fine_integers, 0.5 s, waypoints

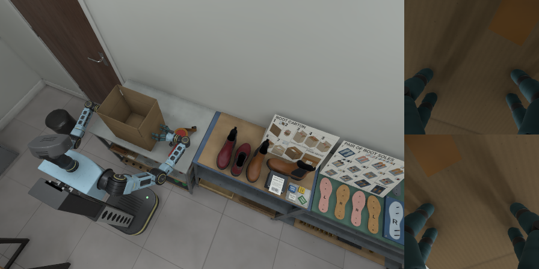R 526 -173 134, -4 100 0, -91 -4 42, 96, tips 19 -55 132, 19 57 132, -19 58 131, -19 -56 132. L 510 183 133, 4 -100 1, 91 4 -42, 97, tips 18 57 131, 19 -56 131, -19 -56 132, -19 56 132. Base. Camera 24 -763 1482, 41 19 -89, 42 -91 0
52583,-17270,13371,-10071,15103,15527,9555,1876,-5523,13185,1857,5652,13160,-1857,5843,13115,-1857,-5602,13165,51010,18330,13317,9295,15256,-14959,9733,1843,5721,13101,1857,-5632,13128,-1857,-5596,13185,-1857,5626,13165,0,0,0

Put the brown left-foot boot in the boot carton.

52613,-19239,13371,-10083,15124,15532,9955,1876,-5823,13085,1857,5739,13126,-1857,5773,13125,-1857,-5737,13154,50980,20300,13317,9295,15289,-14964,9986,1843,5821,13101,1857,-5789,13128,-1857,-5787,13085,-1857,5813,13065,-1,11,0
